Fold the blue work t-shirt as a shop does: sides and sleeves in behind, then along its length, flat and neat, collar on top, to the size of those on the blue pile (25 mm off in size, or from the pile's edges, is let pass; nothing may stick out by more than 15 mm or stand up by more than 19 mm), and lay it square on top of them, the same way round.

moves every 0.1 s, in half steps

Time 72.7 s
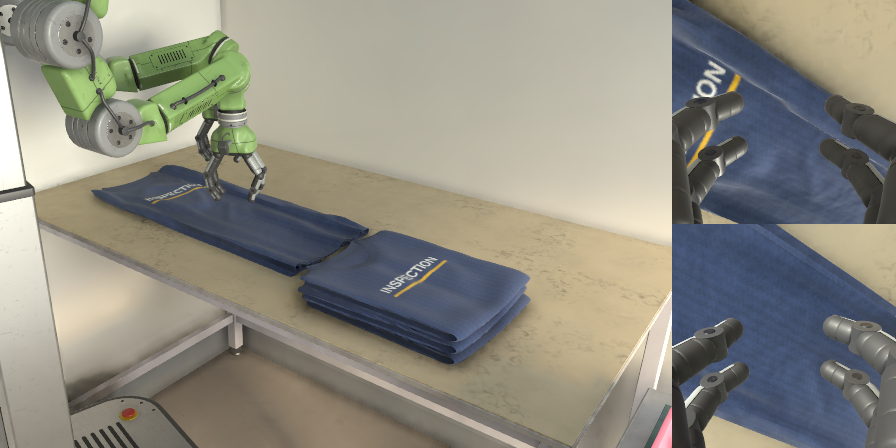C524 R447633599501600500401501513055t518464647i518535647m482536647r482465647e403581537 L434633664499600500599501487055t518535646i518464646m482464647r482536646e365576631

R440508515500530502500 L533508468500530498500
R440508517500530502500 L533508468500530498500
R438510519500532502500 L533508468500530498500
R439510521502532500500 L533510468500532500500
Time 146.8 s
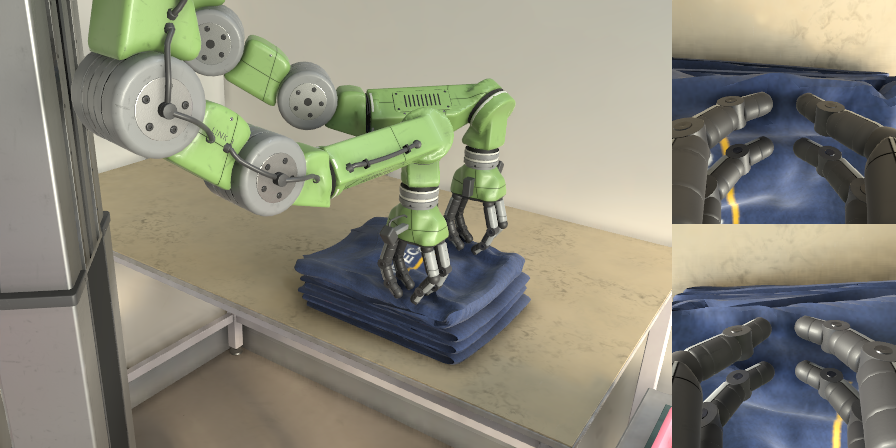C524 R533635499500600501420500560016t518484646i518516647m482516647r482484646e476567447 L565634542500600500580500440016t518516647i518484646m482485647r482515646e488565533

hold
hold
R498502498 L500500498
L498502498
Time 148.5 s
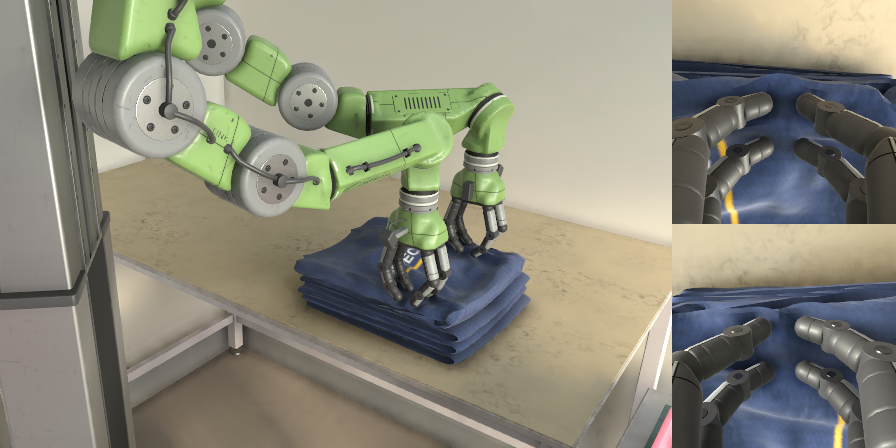C524 R533637499500600501420500560015t518484646i518516647m482516647r482484646e476568447 L565636542500600500580500440016t518516647i518484646m482485647r482515646e488565533

R498502498 L498500498
R498504498 L498502498
R498504500 L498504498
R498504500i500500501 L500504498
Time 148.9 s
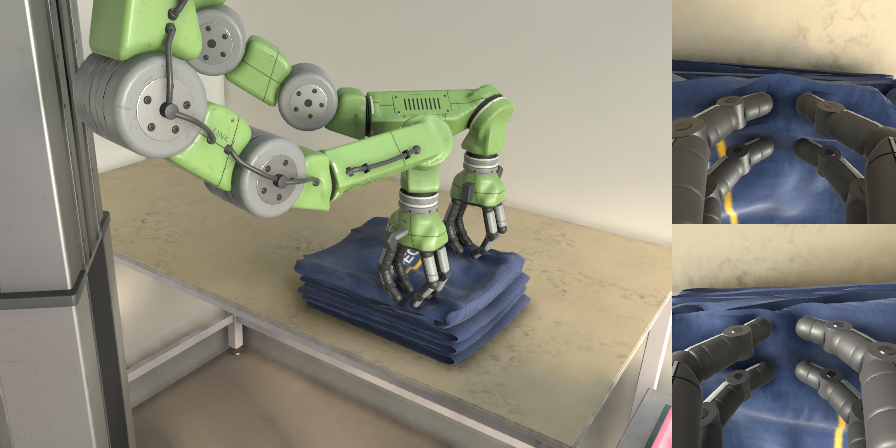C524 R533638499500600500420500560016t518484646i518516646m482516647r482485646e476568447 L565636542500600500580500440016t518516647i518484646m482485647r482515646e488566533

R498504498
L498502498
R498504498 L498504500
Rt500499501r500499501 L498504500
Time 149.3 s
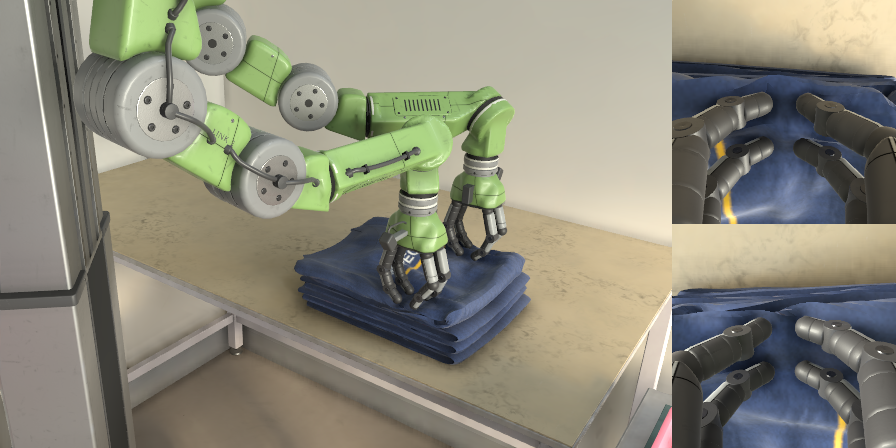C524 R533638499500600501420500560015t518485646i518516646m482516647r482485646e476568447 L565637542500600501580500440016t518516647i518484646m482485647r482515646e488566533

R498504498 L498504498
R500506498 L498504498m500499500
hold
R498504498 L500502500t500501500i500500501r500501501
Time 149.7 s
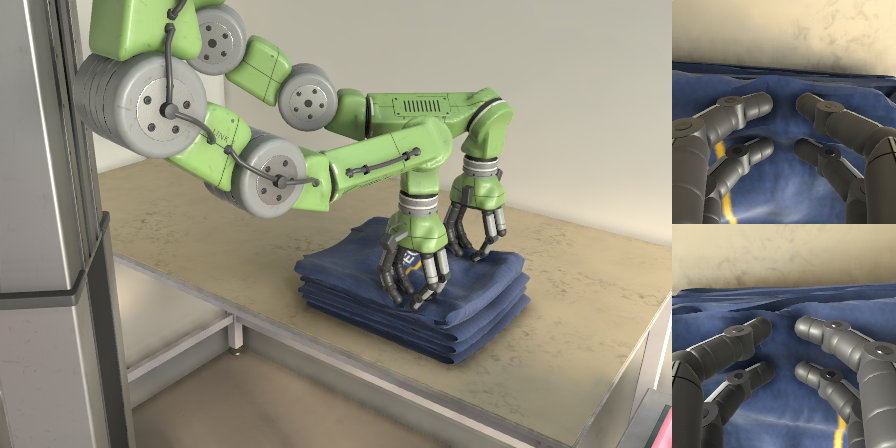C524 R533638499501600501420500560015t518484647i518516646m482516646r482485647e476568447 L565638542500600501580500440015t518515647i518484646m482485646r482515646e488566533

R498502498t501499500
L500502498
Rr500499500 L498502498
Ri500501501
L498502500r500502501
R498502498t500499500 Lm500499501
Lm500498501
Rt499499500 Li500499500
R500502498 Lr500502500
Rr500499501 Li500499499
Rt500499501m500501501 Lt500501501
Ri500502500
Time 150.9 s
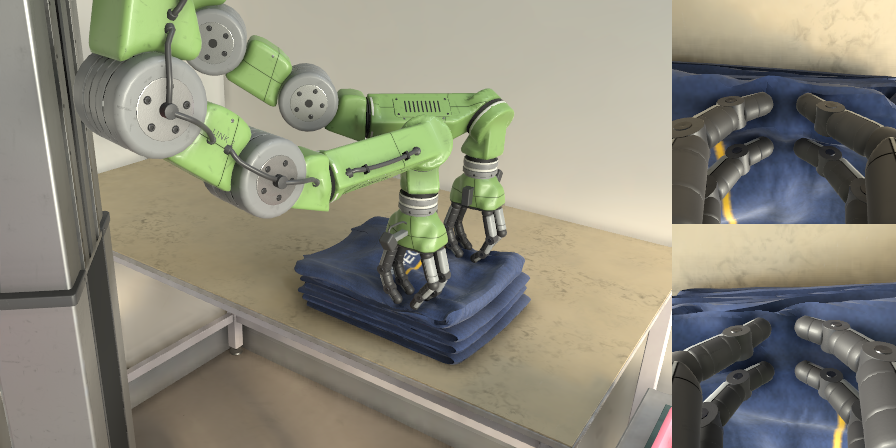C524 R533638499500600501420500560016t518484647i518516646m482516647r482484647e476568447 L565638542500600500580500440016t518516647i518484646m482484647r482516646e488566533

Rr500498500 Lr500502501
R498502498m500501500
hold
Rt500498500i500503500m500503500r500497500 Lt500502500i500498501m500496501r500504501
Rt500491500i500509500m500509500r500491500 Lt500509500i500491501m500489500r500510501
Rt500484500i500517500m500517500r500483500 Lt500516500i500484501m500482500r500518500
Rt500478499i500524500m500524499r500477500 Lt500523499i500477500m500475499r500525499
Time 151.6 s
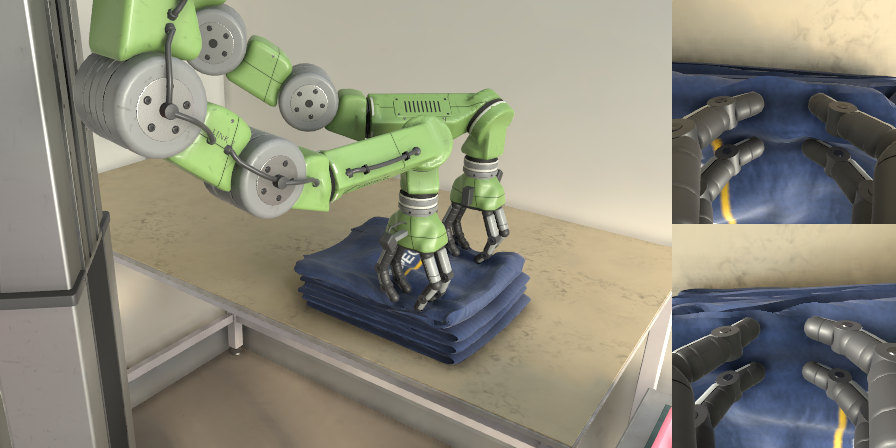C524 R533638499500600501420500560037t518473647i518526646m482525646r482474646e476568447 L565638542500600500580500440036t518528647i518475646m482474646r482525646e489566533

R498500498t500474498i500528499m500529499r500472499 Lt500526498i500472499m500471498r500529498
Rt500473497i500530497m500530497r500471497 Lt500527497i500470497m500470497r500531497
Rt501473496i500531496m500531496r500470496 Lt500526496i500468496m500470496r500531496
Rt500487500i500530495m500530495r500471495 Lt500526496i500467495m500471495r500530495
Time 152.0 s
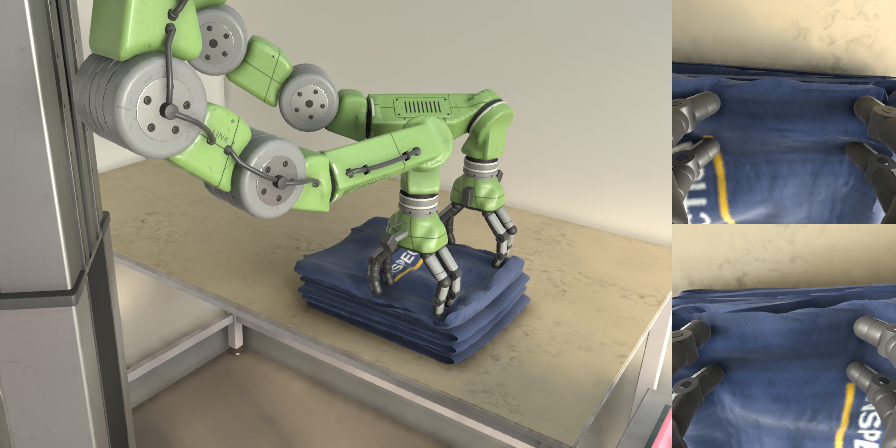C524 R533638499500600501420500560106t519439643i518561644m482560643r482440644e476568447 L565638542500600500580500440102t518560643i518443645m482439643r482560644e488566533

Rt500495502i500527494m500527494r500473494 Lt500524496i500468493m500474495r500527494
Rt500497503i500524494m500521496r500475494 Lt500521495i500472492m500477494r500527493
R500502500t500491502i500521494m500504503r500478494 L500500498t500516497i500478493m500480495r500523493
Rt500494502i500498505m500493507r500487497 Lt500503502i500503505m500501504r500514496
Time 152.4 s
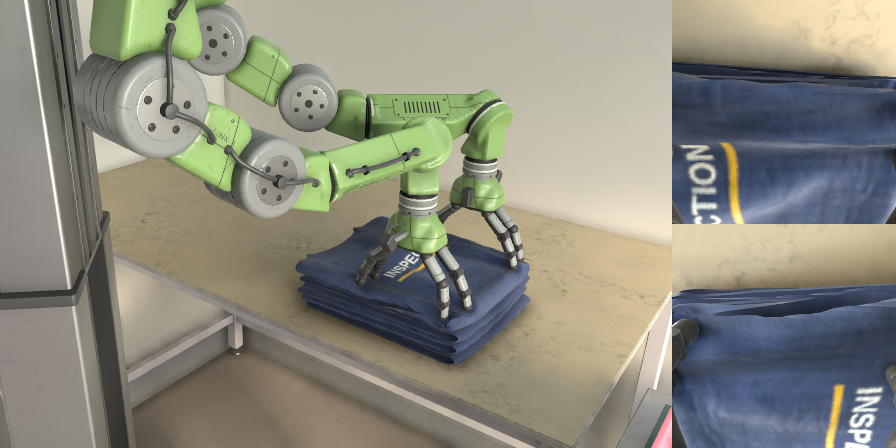C524 R533639499500600500420500560126t519431647i518591637m482582641r482408637e476568447 L565638542500600500580500440126t518587639i518408636m482408637r482592636e488566533

Rt500494500i500486509m500490507r500507506 L500500498t500492505i500515509m500514508r500503500
R498500498t500496500i500484509m500492504r500518510 Lt500488506i500518509m500517508r500494505
R498502498t500496499i500490504r500518508 L498500498t500489505m500512505r500486508
Ri500493502m500495502r500513505 Lt500492504i500507503m500509504r500484509
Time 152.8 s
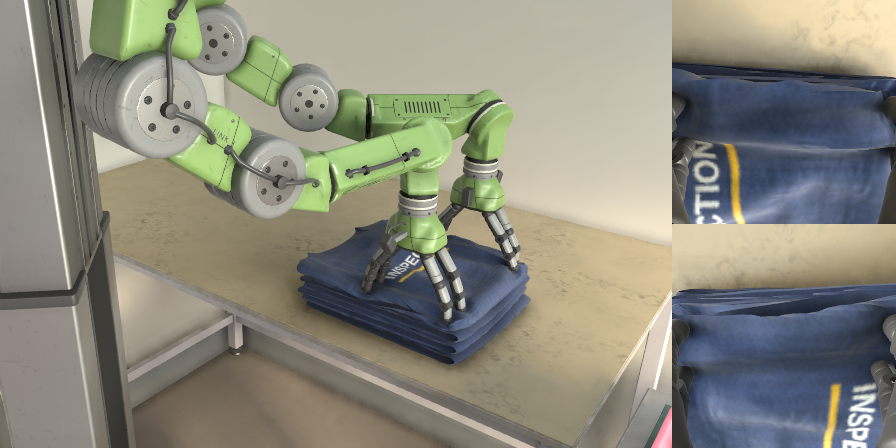C524 R533639499500600501420500560126t519426647i518576646m482575646r482423645e476568447 L565638542500600500580500440126t518574646i518424645m482425645r482587641e488566533

Ri500494502m500495502r500509503 Lt500494503i500505502m500507503r500484508
Rr500507503 Li500505502r500485506
Li500504502r500486505
Rt500501500m500496502 L498504500r500488504
Lt500501499r500490503
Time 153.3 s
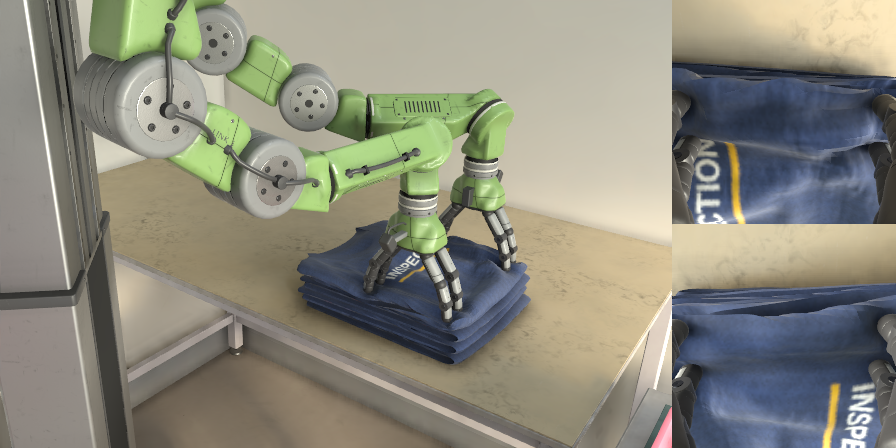C524 R533639499500600501420500561126t519426646i518573647m482573647r482427647e476568447 L565638542500600500580500440126t518570648i518427647m482428647r482574646e489566533

Ri500497501 Lr500491503
Rm500496501 Lt500502499i500503501
Lr500492503
Rm500496501 Lt500502500
Lm500503501
R498498498r500503501 L496498501
R498490498i500498501 L496490501m500502501r500494502
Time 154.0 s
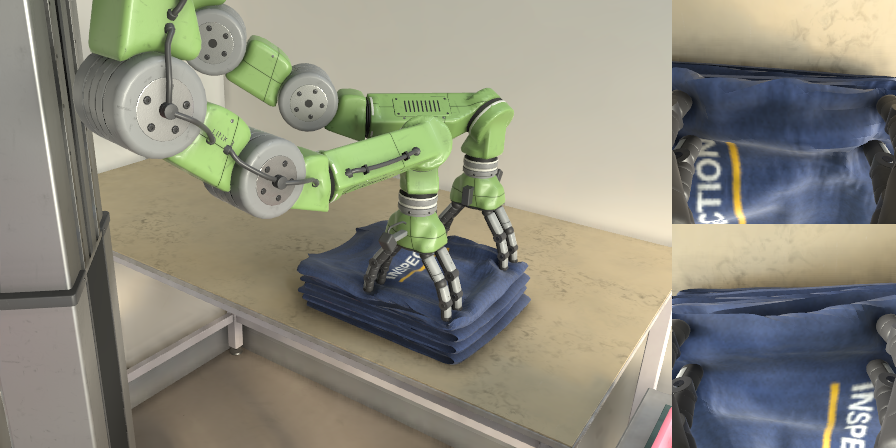C524 R533638499500600501420500561126t519427646i518572647m482572647r482428647e476568447 L565638542500600500580500440126t518573647i518428647m482429647r482570648e488566533

R496478501 L494480501
R496464501498498500500m500499500 L492468501i500501500m500501500r500497501
R494458501i500501499m500502499r500499499 L492458503i500499499m500498499r500501499
R492456503i500502499m500503499r500497499 L492456503i500498499r500505498
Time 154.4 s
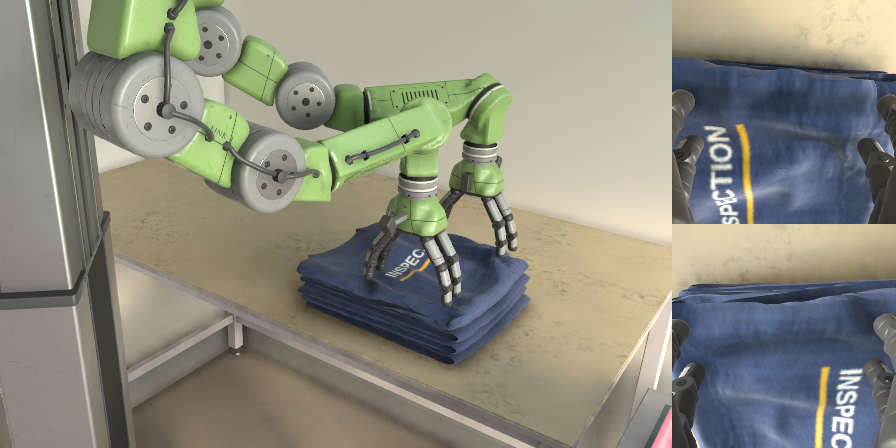C524 R532631500500600500420500560126t519427646i518571647m482571647r482430647e475567447 L564630542500600500580500440126t518573647i518429647m482429647r482567648e487565533

R494462503 L492462501498498502500i500498499r500506498
R496472501 L496472501
R498484500 L498484500i500499500
hold
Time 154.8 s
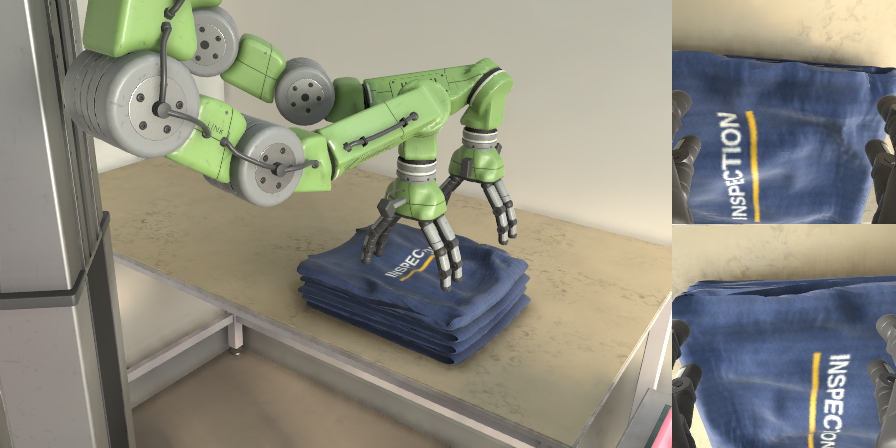C524 R532625500500600500420500560126t519427646i518572647m482572647r482427647e475565447 L563626543499600500580500441126t518573647i518427647m482428647r482572647e487564533

R500498498
R498498498
hold
hold
hold
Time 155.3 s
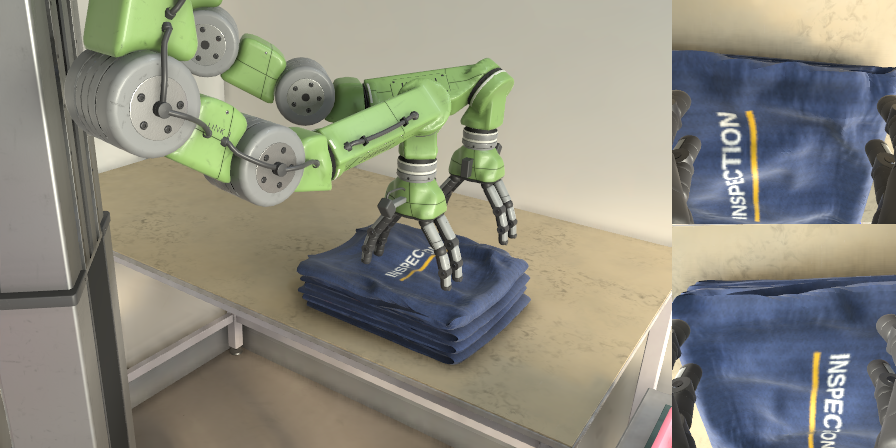C524 R532625500500600500420500560126t519427646i518572647m482572647r482427647e475565447 L563626543499600500580500441126t518573647i518427647m482428647r482573647e487563533

hold
hold
R489496506 L487496506
R474494515 L476492516
R457490524 L464488529502502498500
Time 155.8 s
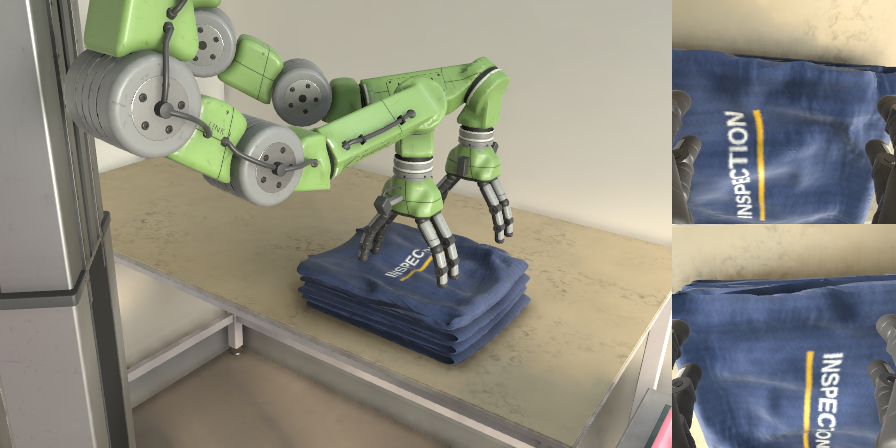C524 R529625502500600500420500560126t519427646i518572647m482572647r482427647e474565447 L561625544499600500580500440126t518573647i518427647m482428647r482573647e485564534

R450486529 L456484538
R456488526500500502500 L459486533
R469492520 L473490521
R485496509 L488496510
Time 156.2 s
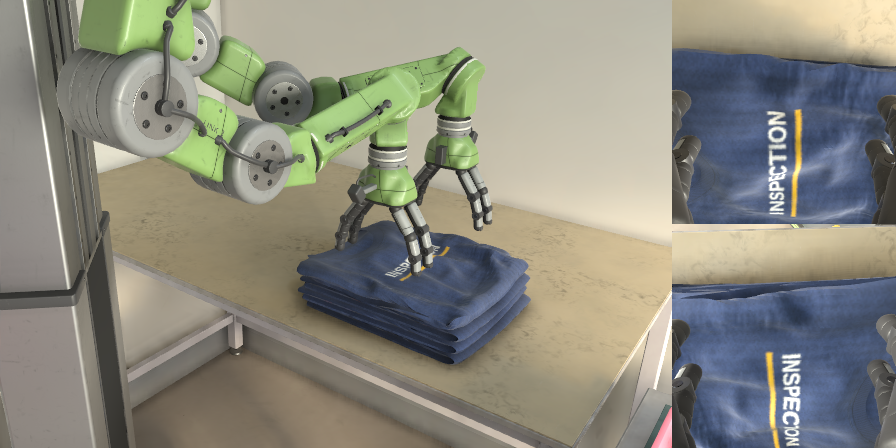C524 R520623507500600500420500560126t519427646i518572647m482572647r482427647e472564447 L553622551501600500580499440126t518573647i518427647m482428647r482573647e478565535

hold
R500500498
hold
R496498499 L494498499
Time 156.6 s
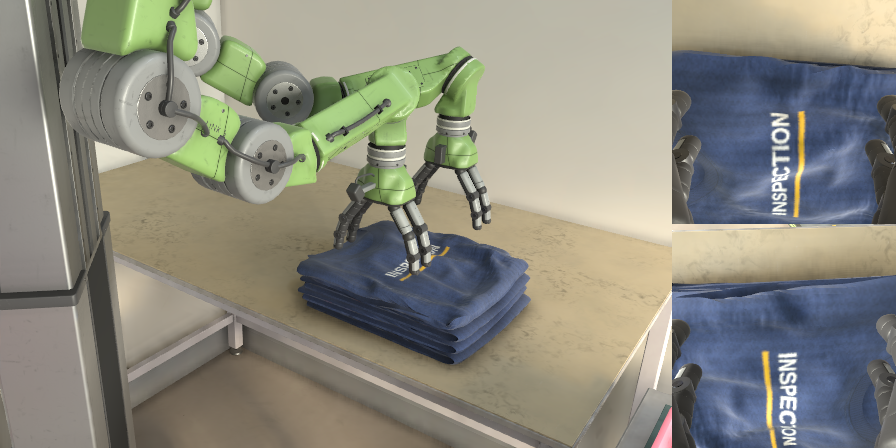C524 R520623507499600500420500560126t519427646i518572647m482572647r482427647e472564448 L553622552500600500580500440126t518573647i518427647m482428647r482573647e477565535

R485498507 L483498509
R471498517 L473498519
R455500530 L459498532
R444500538502500498500 L448500541
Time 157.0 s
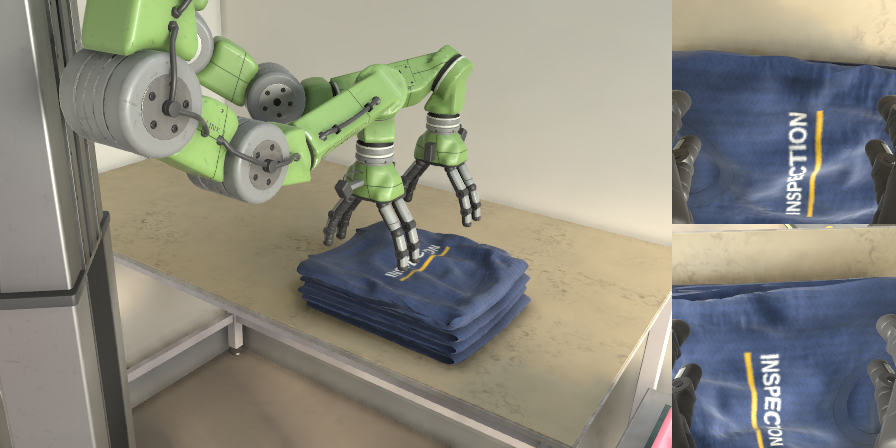C524 R514623511499600500420500560126t519427646i518572647m482572647r482427647e470565448 L548622556500600500580500440126t518573647i518427647m482428647r482573647e473566536

R451498533 L452500537
R463498523 L466498524500498502500
R482498511 L484498511
R494500501 L494500503
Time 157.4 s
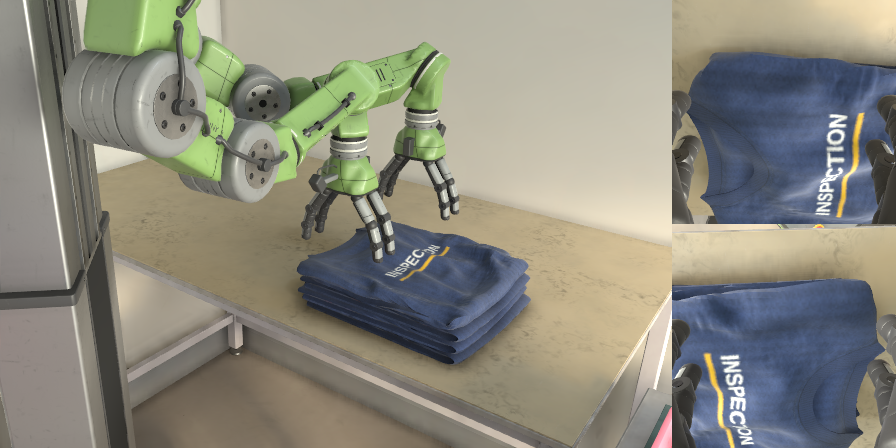C524 R506622517501600500420501560126t519427646i518572647m482572647r482427647e469565449 L540622562500600500580500441126t518573647i518427647m482428647r482573647e468567536

hold
hold
hold
hold
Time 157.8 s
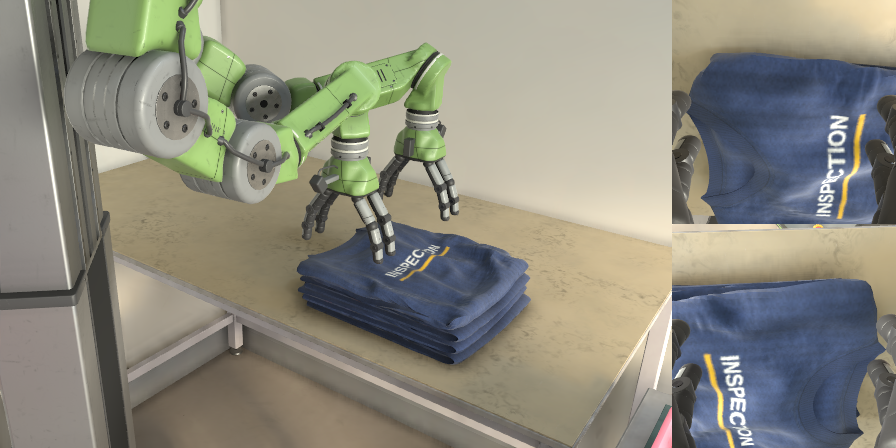C524 R507623517500600500420500560126t519427646i518572647m482572647r482427647e469565449 L540623562500600500580500441126t518573647i518427647m482428647r482573647e468567536

hold
R498498498
L500498498
hold
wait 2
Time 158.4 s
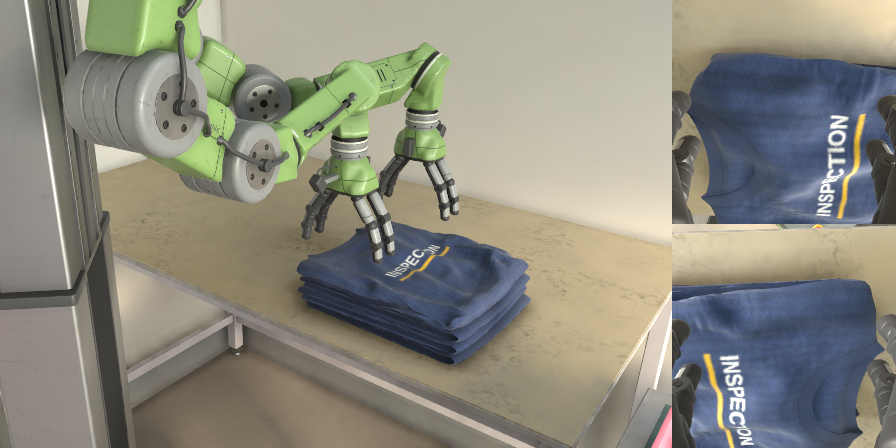C524 R506622517500600500420500560126t519427646i518572647m482572647r482427647e469565449 L540622562500600500580500441126t518573647i518427647m482428647r482573647e468567536

R502498502t500507500i500494500m500495500r500505500 L500498502t500495500i500505500m500505500r500495500
R507498505t500512500i500489500m500489500r500511500 L501498506t500490500i500511500m500511500r500489500
R512498510t500512500i500488500m500489500r500511500 L504498510t500489500i500511500m500511500r500489500
R517500513t500508500i500489500m500489500r500511500 L506498513t500491499i500511499m500510499r500490499
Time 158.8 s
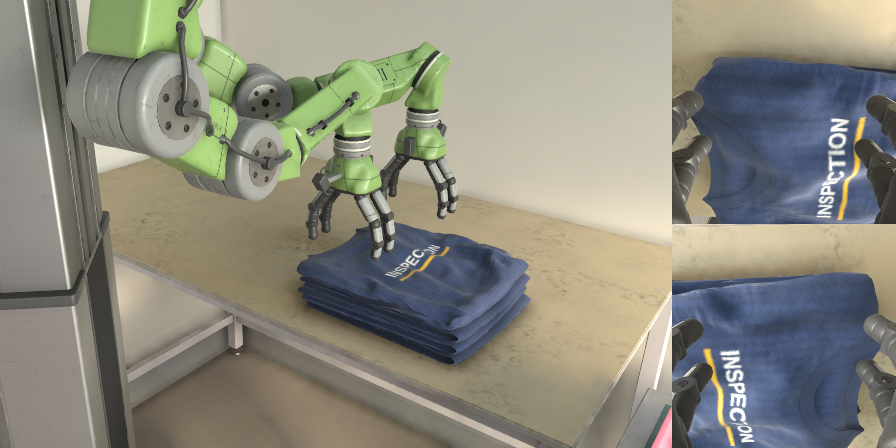C524 R508622518500600500420500560108t519438647i518562647m482562647r482437647e470565451 L541622563500600500580500441110t518563647i518437647m482438647r482562647e469567537

R519498517t500506500i500489500m500489500r500511500 L507500517t500494499i500511499m500511499r500490499
R521500517t500504500i500489500m500489500r500511500 L507500519t500495500i500511500m500511500r500489500
R522500519t500505500i500489500m500489500r500511500 L507498519500500498500t500494500i500512500m500512500r500488500
R522498519t500507500i500489500m500489500r500511500 L507498519t500493500i500506500m500506500r500495500
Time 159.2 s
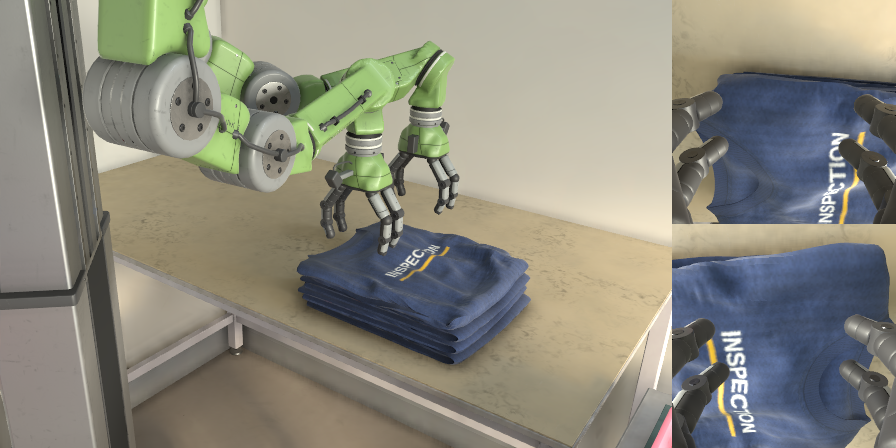C524 R512622522500600500420500560090t519444647i518550647m482551647r482449647e473564456 L543623567500600500580500440091t518556647i518449646m482449647r482551647e471566539

R519498517t500508500i500488500m500489500r500511500 L507498517t500492500i500505500m500505500r500495500
R519498515t500509500i500488500m500489500r500511500 L505498515t500491500i500503500m500503500r500496500
R519500513500500500500t500509500i500488500m500488500r500512500 L506498513t500501500i500506500m500506500r500494500
R519498515t500509500i500488500m500488500r500512500 L506498513t500493500i500519498m500519498r500482498
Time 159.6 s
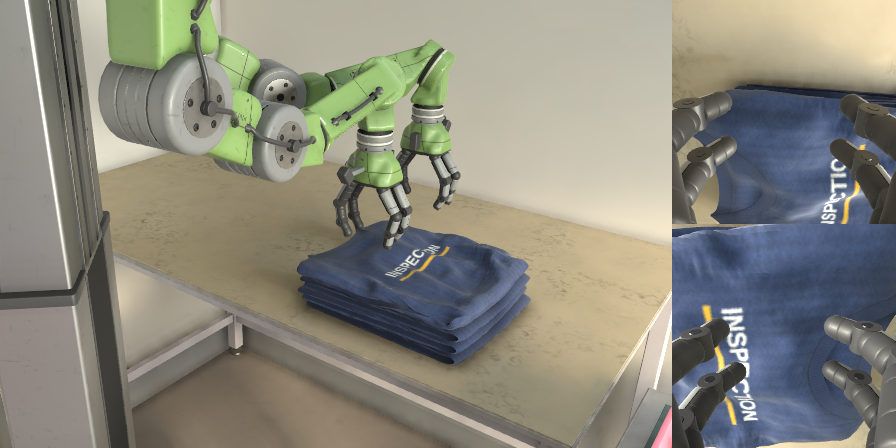C524 R518622527500600500420500560062t519456647i518534647m482536647r482464647e477562461 L544623572500600500580500440074t518547647i518457646m482457646r482543647e474565541

R517500513t500509500i500488500m500487500r500512500 L506498513t500498500i500501500m500501500r500499500
R517498513t500512500i500488500m500487500r500513500 L504498513t500496499i500495500m500495500r500504500
R517500513t500512500i500494500m500494500r500506500 L502500512t500499500i500491501m500491501
R517498513t500512500i500496500m500495500r500506500 L504498511
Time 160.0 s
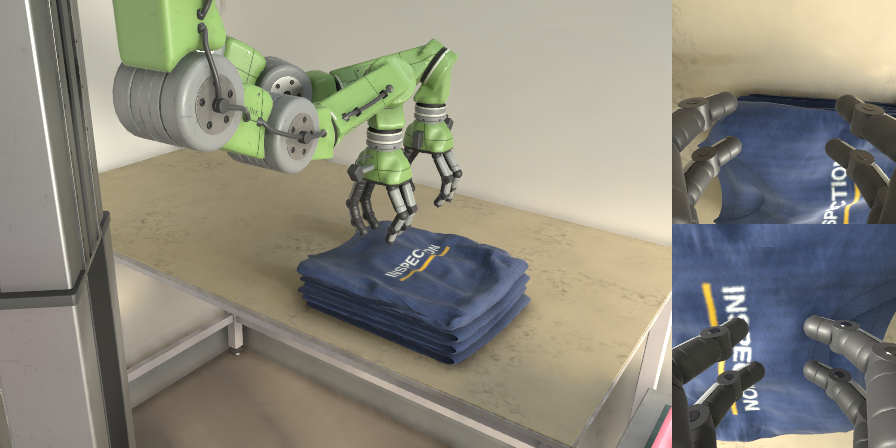C524 R522623530500600500420500560035t519470647i518521647m482522647r482478647e480561465 L546623575500600500580500440068t518543646i518458646m482459646r482541646e476565543

R514500510t500503499i500497499m500497499r500503499 L504498510
R512498510t500506498i500488496m500487496r500513496 L504498510
R512500510t500503500i500499500m500499500r500501500 L503500508
R514500510t500503501 L503500506500502500500
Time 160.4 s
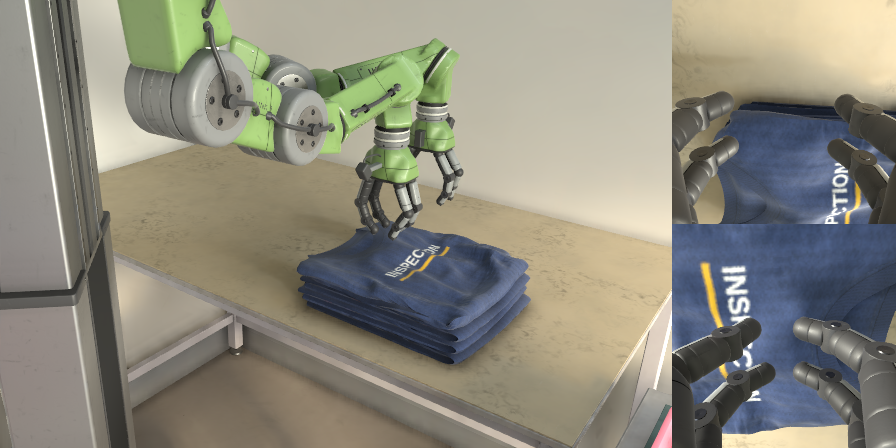C524 R525623533500600500420500560020t518478646i518514645m482514645r482486645e483559468 L547623577500600500580500440069t518543647i518457647m482457647r482542646e477564544

R512500510500500500500t500503501 L503498506
R510500510t500505498i500493497m500493497r500507497 L503498506
R510504508t500502500i500501500m500501500r500499500 L501500506
R509508507 L501500504
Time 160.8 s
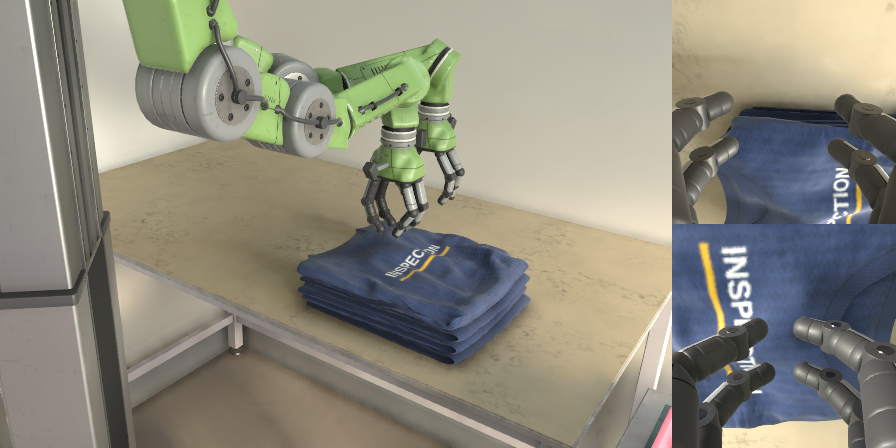C524 R528624536500600500420500560016t518482646i518514645m482514645r482485645e485558471 L548623579500600500580500440069t518543647i518457647m482457647r482542646e479564545

R507514507 L503498504
R507520507 L502500502
R507522505 L500502502
R505520503 L498504500
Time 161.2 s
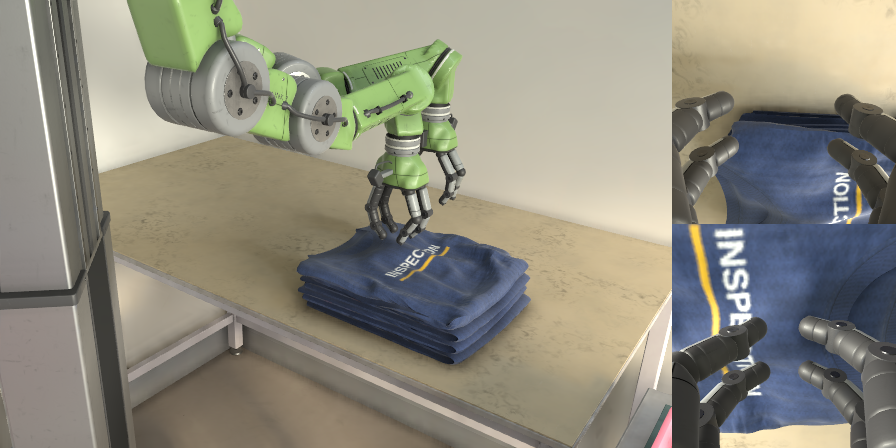C524 R530628538500600500420500560021t519481647i518519646m482519647r482481647e487558474 L549624580500600500580500440069t518543647i518457647m482457647r482542646e479563546

R502516502 L500504498
R500510500 L500502498
L498500498
hold
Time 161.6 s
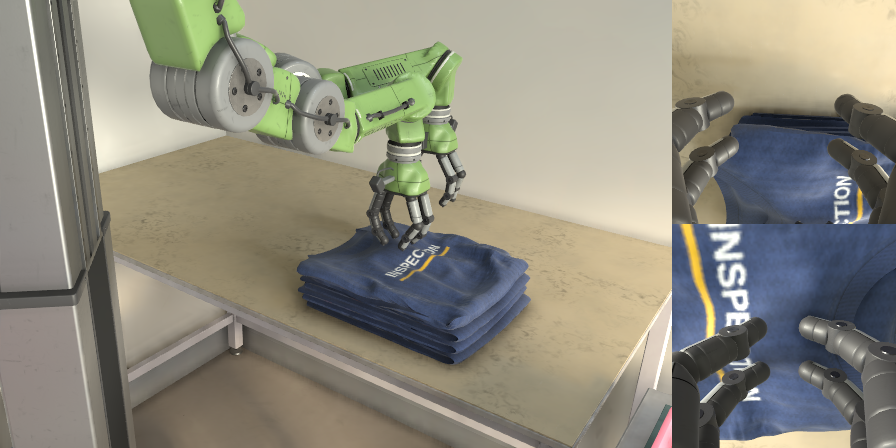C524 R530631538500600500420500560021t519481647i518519646m482519647r482481647e488558475 L549625581500600500580500440069t518543647i518457647m482457647r482542646e480564546

hold
hold
R500502498
R500506498
R497510496
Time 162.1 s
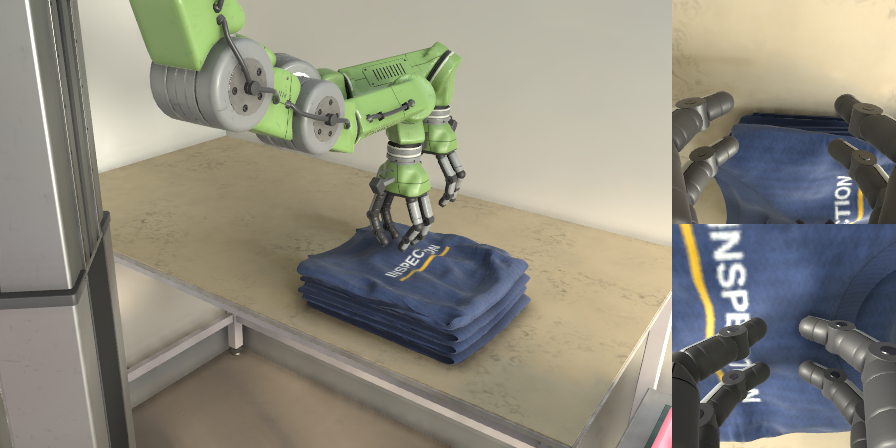C524 R531631538500600500420500560021t519481647i518519646m482519647r482481647e488558475 L549625581500600500580500440069t518543647i518457647m482457647r482542646e479564546

R497510496
R498510498
R498510498
R497510496
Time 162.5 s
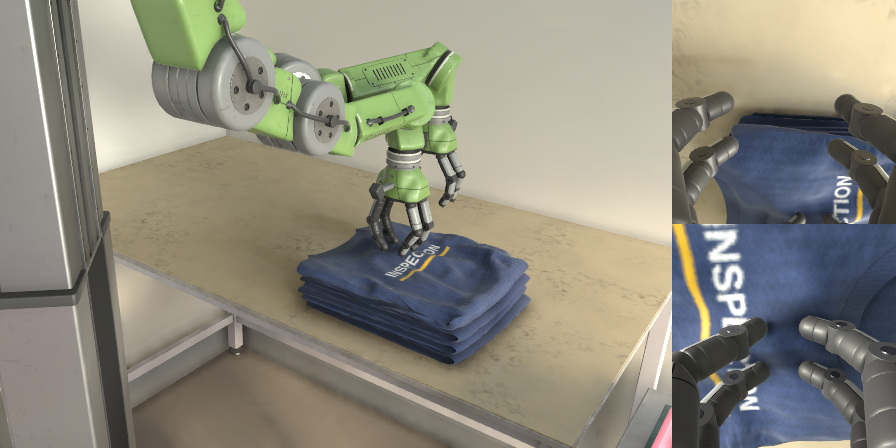C524 R530634538500600500420500560021t519481647i518519646m482519647r482481647e488559475 L549625581500600500580500440069t518543647i518457647m482457647r482542646e479564546

R498508498
R500508498
R500510498
R497510496
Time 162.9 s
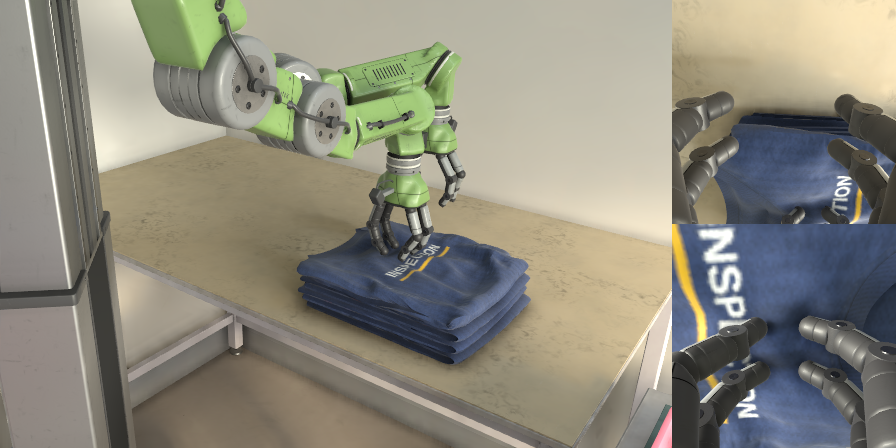C524 R531636538500600500420500560021t519481647i518519646m482519647r482481647e488559475 L549625581500600500580500440069t518543647i518457647m482457647r482542646e479564546

R497510496
R497512496
R497512496
R497512496
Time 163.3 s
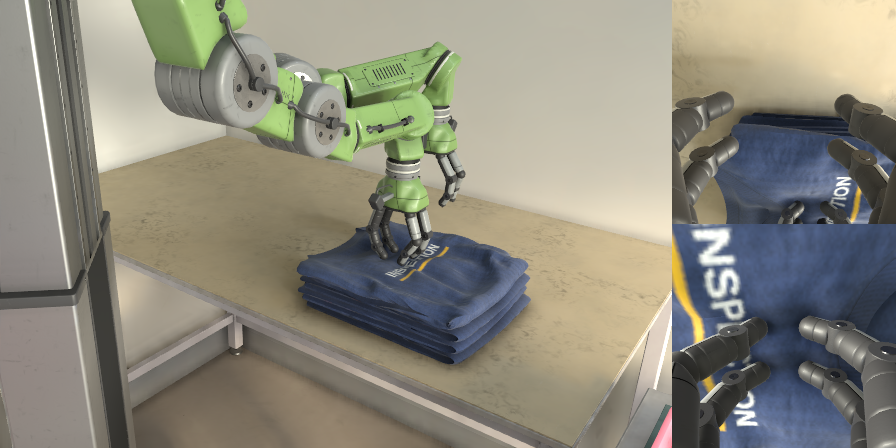C524 R530638538500600500420500560021t519481647i518519646m482518646r482481647e488559475 L549625580500600500580500440069t518543647i518457647m482457647r482542646e479564546

R497514496
R499498496i500501501m500501501
Rt500499500m500502501
hold
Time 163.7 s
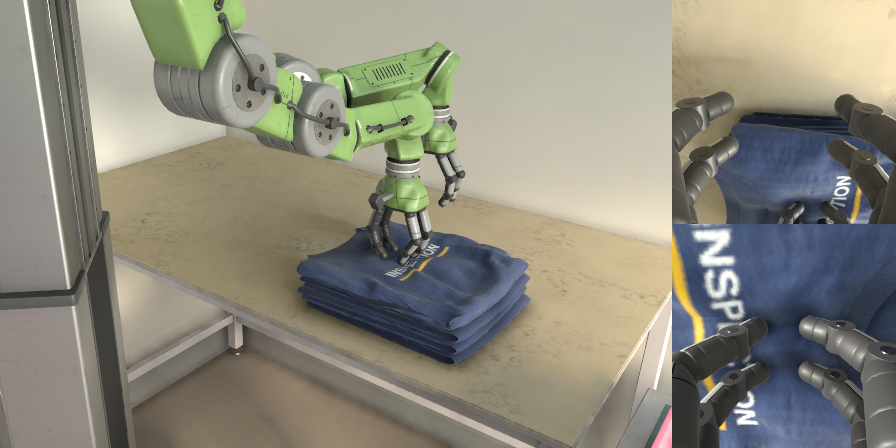C524 R530638538500600500420500560021t519481647i518519647m482519646r482481646e488559475 L549625580500600500580500440069t518543647i518457647m482457647r482542646e480564546

Ri500501500
R497500496m500501501
hold
Rt500494500i500507500m500507501r500494500
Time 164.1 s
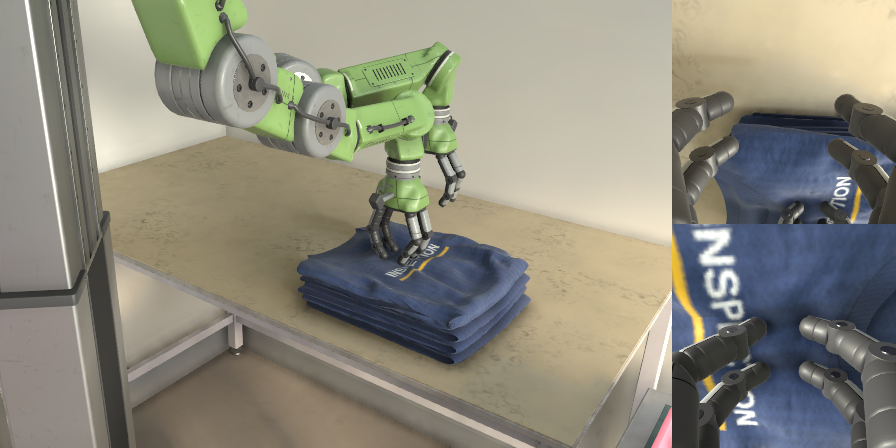C524 R531638539500600500420500560022t519481647i518519647m482519646r482481646e488559475 L549625580500600500580500440069t518543647i518457647m482457647r482542646e479564546

R497502496t500487500i500514500m500514500r500486500
R497504496t500480500i500521500m500522500r500479500
R497504496t500476498i500526498m500529499r500474499
Rt500478498i500525498m500530499r500475498
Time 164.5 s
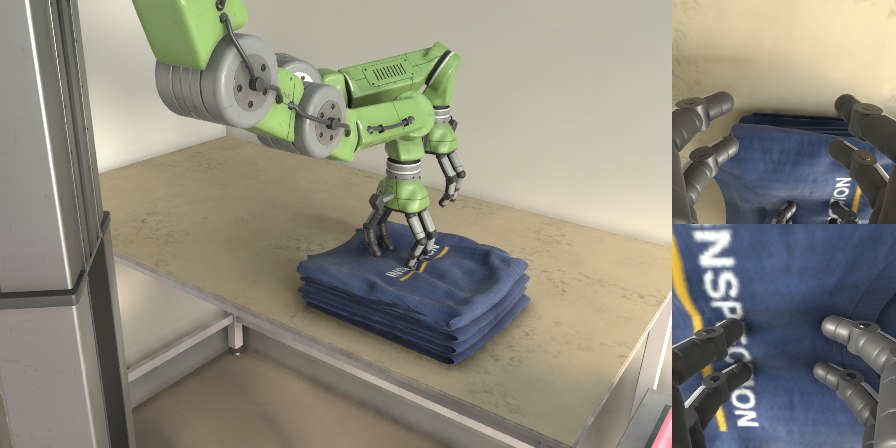C524 R531638538500600500420500560062t519461646i518538646m482534646r482463646e488559475 L549625580500600500580500440069t518543647i518457647m482457647r482542646e480564546

Rt500484498m500525498r500480498
R497502496t500493499i500500501
R498502498t500509501i500487501m500491501r500509501
R500502498t500523501i500471499m500468500r500529499
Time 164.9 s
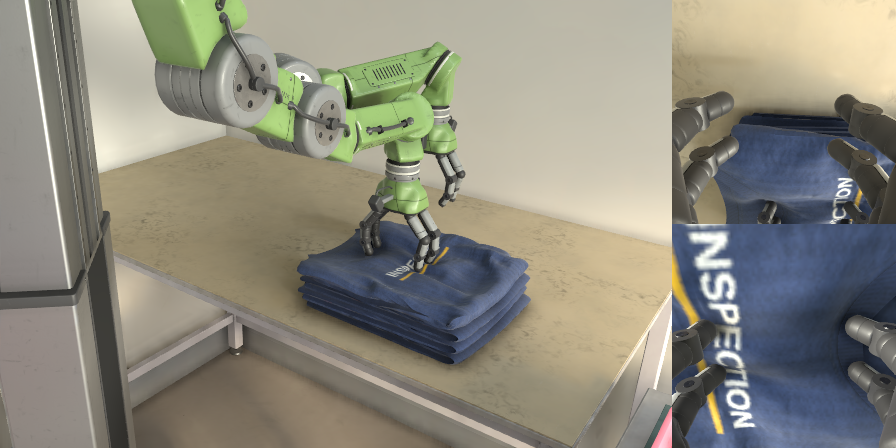C524 R530639538500600500420500560083t519449645i518548646m482555645r482448645e488560476 L549625581500600500580500440069t518543647i518457647m482457647r482542646e479564546

R499502496t500531498i500462493m500455494r500543494
R497502496t500526496i500467492m500461491r500538491
Rt500521495i500477493m500473492r500527492
R498502498t500511499i500493500m500490499r500511499
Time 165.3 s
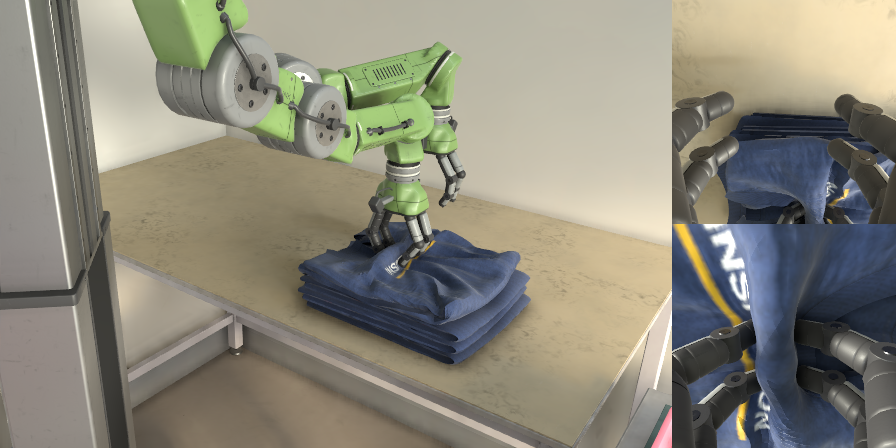C524 R530639538500600500420500560011t518482642i518510639m482513640r482487640e488560476 L549625580500600500580500440069t518543647i518457647m482457647r482542646e479564546

Rt500504501i500502503m500497502r500504502
R498502498t500500502i500504503m500499502r500501502
R498504498t500499502i500504503m500500502r500500502
Rt500499502i500504503m500501502r500499502
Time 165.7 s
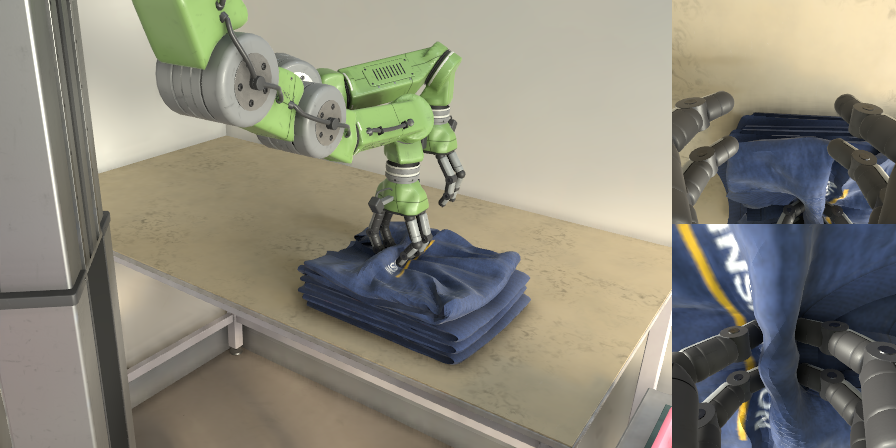C524 R530640538500600500420500560013t519484644i518513643m482515644r482486644e488560476 L549625580500600500580500440069t518543647i518457647m482457647r482542646e479564546

Rt500498502r500499502
Rt500499501i500503501m500501501
Ri500502501m500501501r500499501
Rt500499501i500502501r500498501
R497504496t500498501i500502501m500502501
hold
hold
Rr500498501
hold
hold
Ri500502501
hold
hold
hold
hold
Rm500502501
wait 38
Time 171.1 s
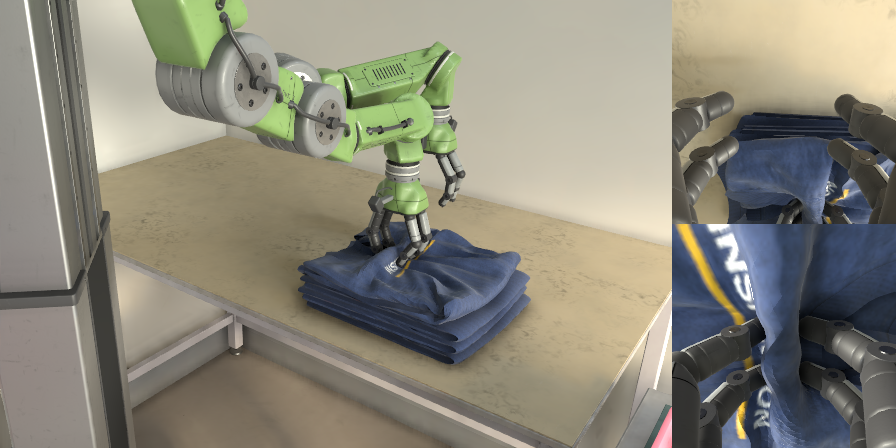C524 R530639539500600500420500560018t519484645i518517646m482517645r482485645e488559476 L549625580500600500580500440069t518543647i518457647m482457647r482542646e480564546

R500498498
hold
Rr500498501
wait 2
R498498498
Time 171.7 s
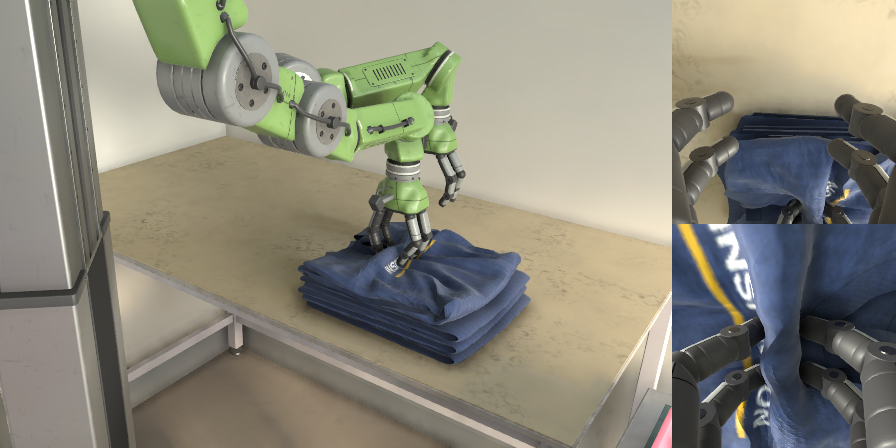C524 R531639539500600500420500560019t519483646i518518646m482518646r482484646e488559476 L549625581500600500580500440069t518543647i518457647m482457647r482542646e479564546

hold
hold
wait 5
Rt500499501i500501500
Rt500489504i500511503m500511504r500488504
